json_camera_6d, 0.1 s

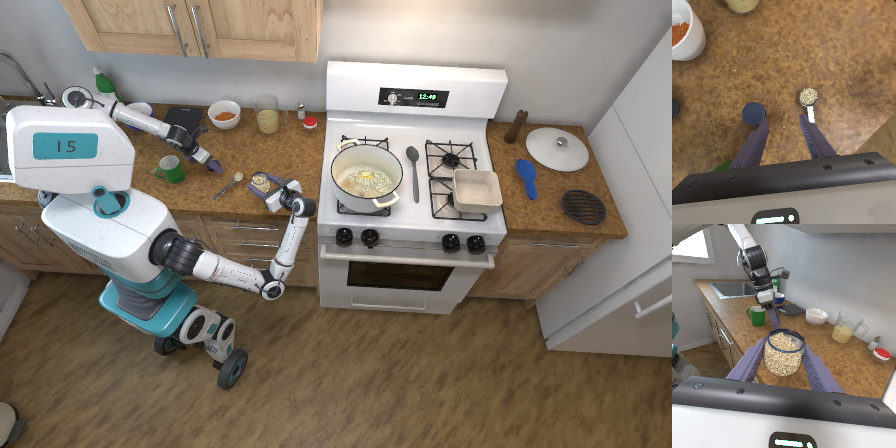R -274 -150 1402, -67 -37 64, 71 -58 40, 65. L -502 -237 1611, 21 27 94, 77 54 -33, 58. Base. Camera 2216, 2 -56 -83
{"right": {"position": [-0.274, -0.150, 1.402], "rotation": [-0.218, -0.724, -0.654, 0.708, -0.579, 0.405], "gripper": 0.065}, "left": {"position": [-0.502, -0.237, 1.611], "rotation": [0.597, -0.796, 0.099, 0.774, 0.540, -0.330], "gripper": 0.058}, "base": [0.000, 0.000, 0.000]}

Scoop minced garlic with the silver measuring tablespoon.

{"right": {"position": [-0.274, -0.150, 1.401], "rotation": [-0.218, -0.724, -0.654, 0.708, -0.579, 0.404], "gripper": 0.055}, "left": {"position": [-0.485, -0.203, 1.587], "rotation": [0.554, -0.830, -0.067, 0.769, 0.541, -0.339], "gripper": 0.050}, "base": [0.000, 0.000, 0.000]}
